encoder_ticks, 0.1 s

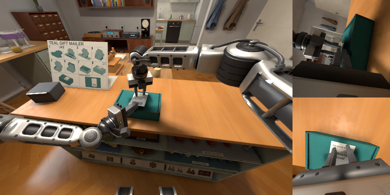R joints 97 4 -101 68 -88 76 -131, 528 34 81, 17 4 -98, 28 -96 1, 30. L joints 73 51 -115 129 134 51 -154, 434 52 83, 79 -60 -9, -10 1 -99, 6. Torso joints 333. Base. Head 0 42. Camera 123 0 413, 74 0 -67, 0 -100 0
3148,2090,901,2824,1050,2917,553,30,2874,2625,735,3511,3570,2628,300,6,333,0,0,2048,2049,2525

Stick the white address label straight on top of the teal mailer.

3141,2090,899,2822,1049,2912,551,30,2872,2649,729,3532,3558,2627,299,8,332,0,0,2048,2051,2524
